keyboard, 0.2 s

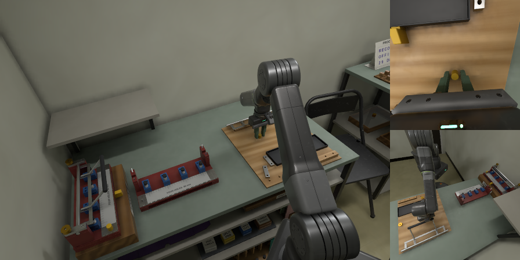R 240 826 934, 0 100 0, -93 0 -36, 26. Base. Camera 851, -6 63 77, 99 10 0

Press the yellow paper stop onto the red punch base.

> f1
